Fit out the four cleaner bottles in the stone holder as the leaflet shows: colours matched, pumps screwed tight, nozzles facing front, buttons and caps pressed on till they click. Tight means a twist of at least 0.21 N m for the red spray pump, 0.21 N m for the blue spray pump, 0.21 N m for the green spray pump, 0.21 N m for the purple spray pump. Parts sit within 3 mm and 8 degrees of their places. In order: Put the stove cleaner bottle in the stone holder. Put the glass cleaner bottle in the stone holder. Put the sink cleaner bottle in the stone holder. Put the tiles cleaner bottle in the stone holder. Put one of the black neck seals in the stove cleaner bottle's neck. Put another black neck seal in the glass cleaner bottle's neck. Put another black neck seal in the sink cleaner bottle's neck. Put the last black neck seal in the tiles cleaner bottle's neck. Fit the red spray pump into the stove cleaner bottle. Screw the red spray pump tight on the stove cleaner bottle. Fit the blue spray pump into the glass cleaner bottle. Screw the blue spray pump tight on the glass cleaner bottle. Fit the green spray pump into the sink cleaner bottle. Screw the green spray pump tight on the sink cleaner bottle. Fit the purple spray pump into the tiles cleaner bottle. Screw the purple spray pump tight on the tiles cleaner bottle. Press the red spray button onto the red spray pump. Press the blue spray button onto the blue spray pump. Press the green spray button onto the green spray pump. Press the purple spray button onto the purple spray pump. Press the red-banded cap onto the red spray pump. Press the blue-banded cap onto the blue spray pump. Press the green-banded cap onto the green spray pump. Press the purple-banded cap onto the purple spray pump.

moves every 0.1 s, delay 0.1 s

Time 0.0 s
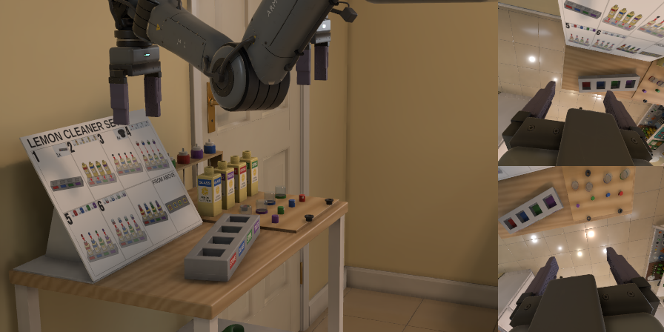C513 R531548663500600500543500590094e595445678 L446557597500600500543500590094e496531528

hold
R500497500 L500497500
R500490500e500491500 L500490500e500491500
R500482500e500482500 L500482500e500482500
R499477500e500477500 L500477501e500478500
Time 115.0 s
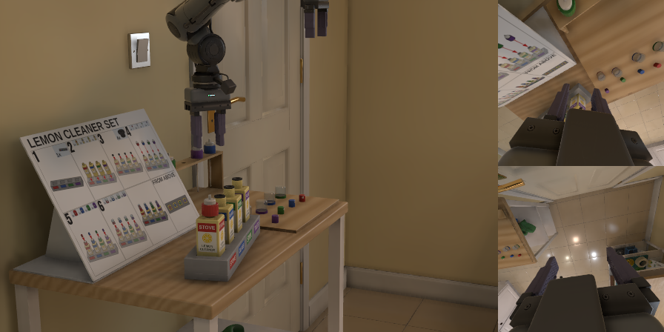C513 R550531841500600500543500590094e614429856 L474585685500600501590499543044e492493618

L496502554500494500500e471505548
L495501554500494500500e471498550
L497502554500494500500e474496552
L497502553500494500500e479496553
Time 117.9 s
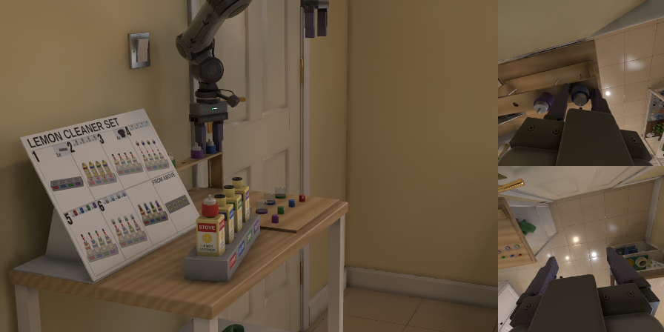C513 R550531841500600500543500590094e614429856 L471602753500600500576500565044e486500689

L500500500
hold
hold
hold
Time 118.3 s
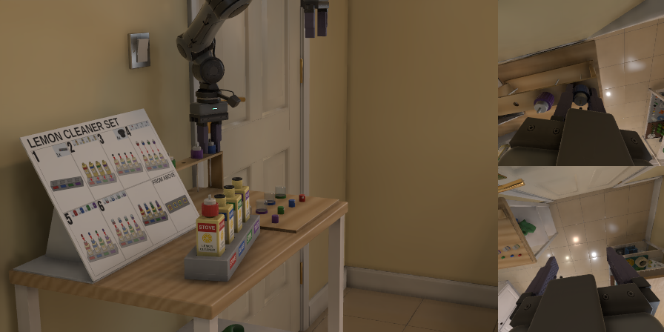C513 R550531841500600500543500590094e614429856 L471602753500600500576500565030e486500689

hold
hold
L500488500
L500476500
L499463500
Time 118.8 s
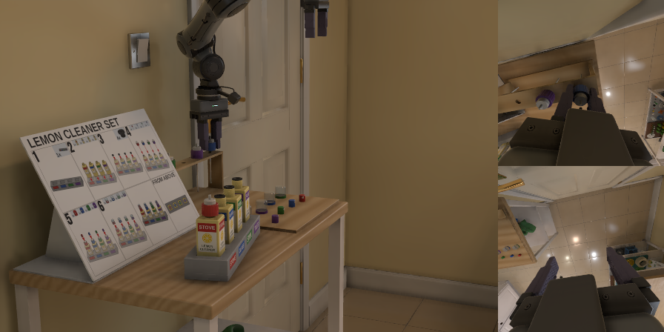C513 R550531841500600500543500590094e614429856 L471597753499600500576500565030e484498687

L500455500500500499500e485482489
L499450499e480471492
L500449495500499500500e478464491
L502455482500495500500e477460481
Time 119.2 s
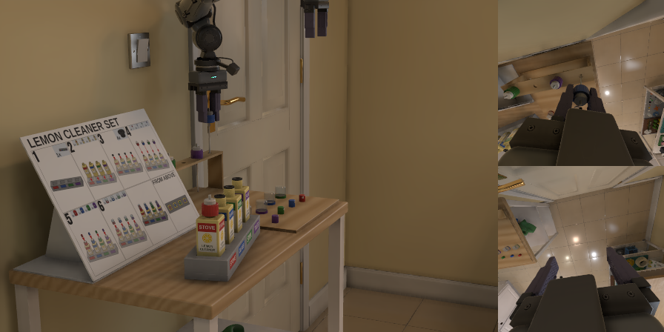C513 R550531841500600500543500590094e614429856 L471576752499600501576500565030e476487682

L504466467499491499500e480463469
L505479454499488499500e484468460
L506490449500486499500e488469456
L506497447500486499500e493473455
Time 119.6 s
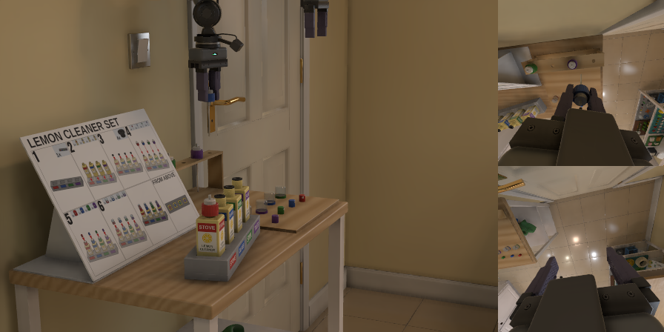C513 R550532841500600500543500590094e614429856 L472565732499600501562500579030e468472666

L506500447500486499500e500485453
L507501447500486499500e506495450
L506501447500486499500e510497449
L505501447499486500500e513496450
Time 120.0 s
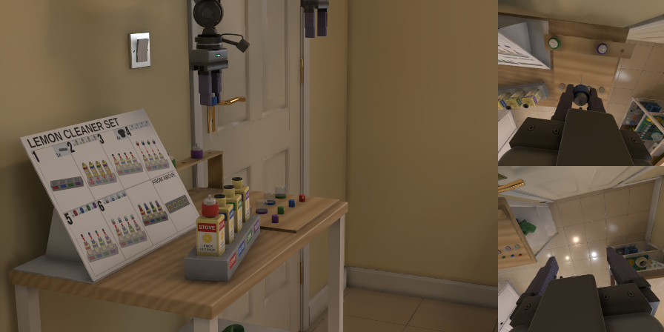C513 R550532841500600500543500590094e614429856 L474566708500600501543500590030e469467644

L506502447499485500500e516494451
L506502448500485500500e521496450
L505501448500486500500e526497449
L506501448500487499500
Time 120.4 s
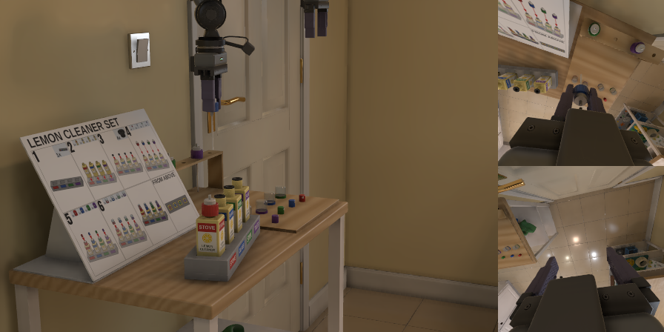C513 R550531841500600500543500590094e614429856 L476566688499600500525500597030e478466621

L506501448500486500500
L506502447500486500500
L505502448500486500500
L505501448500486500500
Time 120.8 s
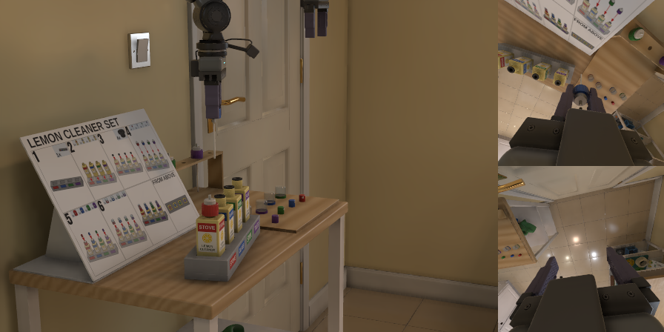C513 R550531841500600500543500590094e614429856 L478567664500600500503500600030e493461602

L505501448500486500500
L506501447500486500500
L506501447500486500500
L506501447499486500500
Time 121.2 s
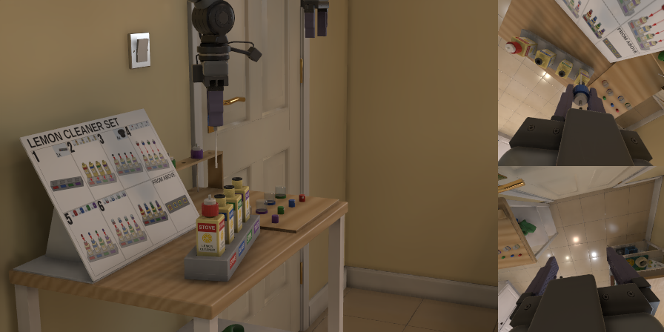C513 R550531841500600500543500590094e614429856 L480567641500600500482500598030e510454589

L506501449500486500500
L505502452500487500500e532488487
L504503456500488500500e526492491
L503505468500491500500
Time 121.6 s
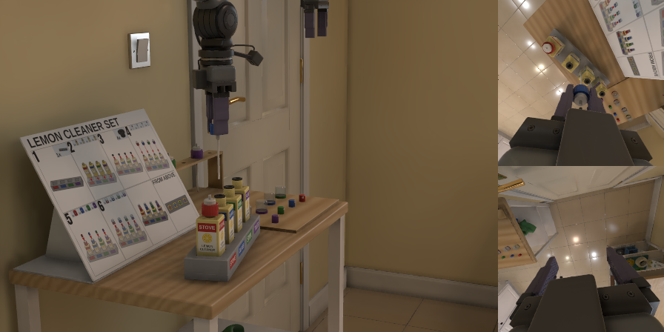C513 R550532841500600500543500590094e614429856 L481568620500600500462500593030e523449583

L502508480499495500500
L501506492
L500502498
L500500500
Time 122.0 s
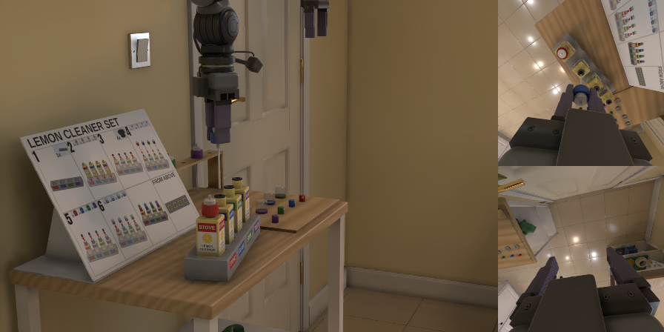C513 R550531841500600500543500590094e614429856 L482570614500600499458500591030e524448582

hold
L500501500
L500508500501499500500
L500515500
L500518500500500500500
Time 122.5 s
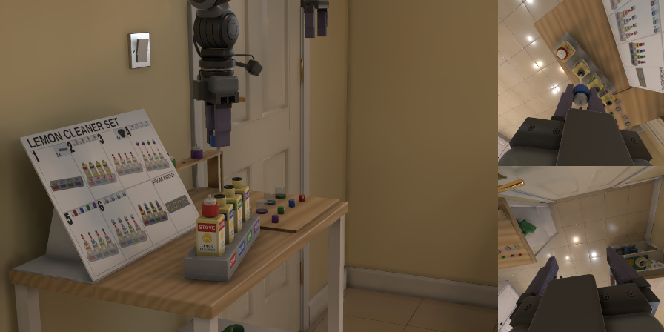C513 R550531841500600500543500590094e614429856 L482574614500600500457500591030e522449583

L500520500
L500527500
L500532500
L500533500
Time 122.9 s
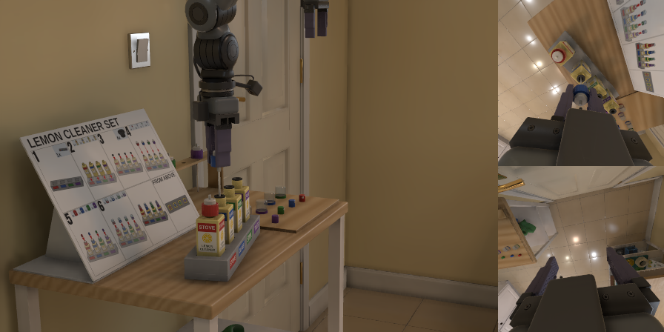C513 R550531841500600500543500590094e614429856 L482586614500600500458500591030e514454586

L500531500
L500524500
L500516500
L500512500
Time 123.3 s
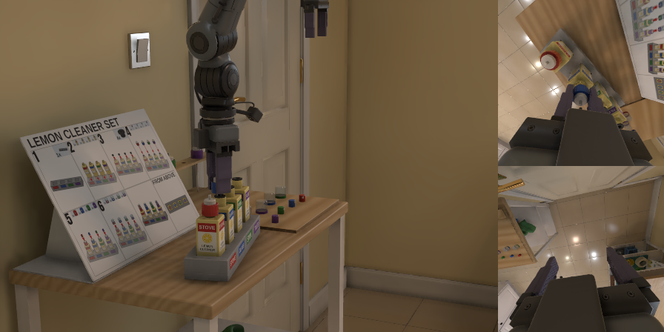C513 R550531841500600500543500590094e614429856 L482596614500600500458500591030e507460591

L500510500
L500505500
hold
hold
L500502500500521500500
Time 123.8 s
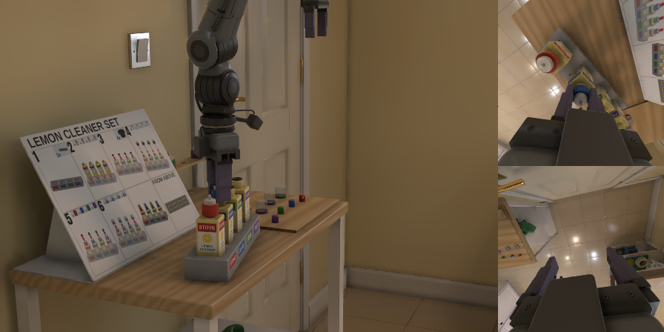C513 R550532841500600500543500590094e614429856 L482599614500600500458500591030e506461592

L500502500500543500500
L501502500500551500500
L501502500500551500500
L501502500500552500500
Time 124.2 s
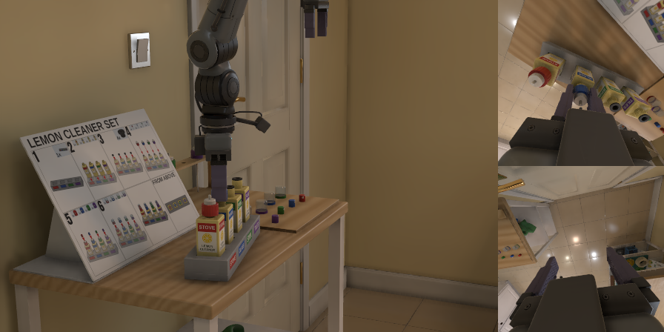C513 R550532841500600500543500590094e614429856 L482599614500600500526500596030e506461592

L500502500500552500500
L500502500500551500500
L501502500500551500500
L501502500500552500500
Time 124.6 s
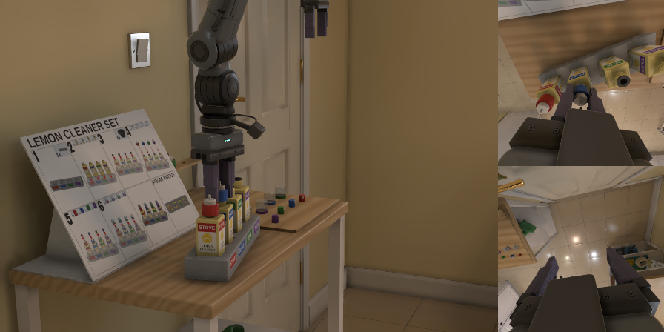C513 R550532841500600500543500590094e614429856 L482599614500600500586500550030e506461592

L501502500499552499500
L501502500499552499500
L501502499500551500500
L501502499500551500500
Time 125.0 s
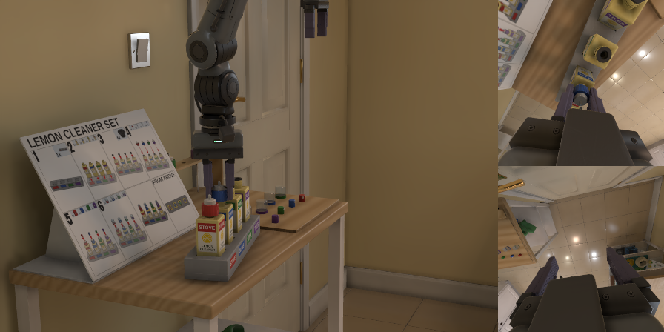C513 R550532841500600500543500590094e614429856 L482599614500600500597500475030e506461592

L501502500499552500500
L501502500499552500500
L501502499499552500500
L500502499499552500500
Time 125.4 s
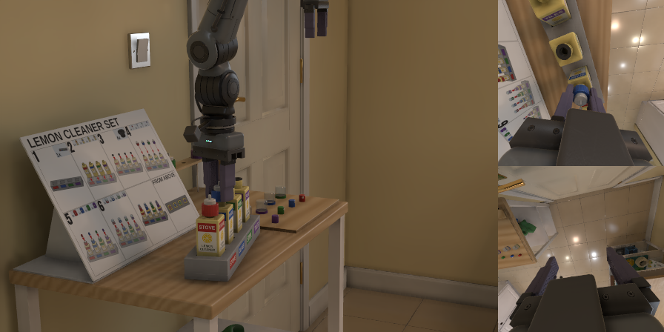C513 R550532841500600500543500590094e614429856 L482599614500600500560500420030e506462592

L500502499499552500500e496500502
L501502499499552500500
L500502500499551500500
L501502499499551500500
